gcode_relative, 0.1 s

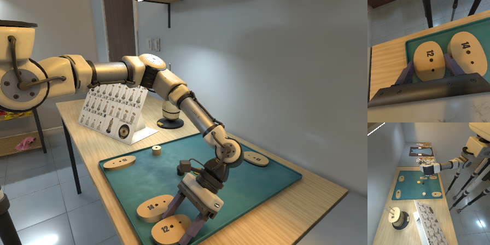R 488 -213 20, -70 4 -71, 5 100 0, 72. Base. Camera 280 -532 447, 54 76 -37, 82 -57 2

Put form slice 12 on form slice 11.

G91 G1 X0.3 Y0.0 Z3.5 A0.0 B0.0 C0.0 S68.3
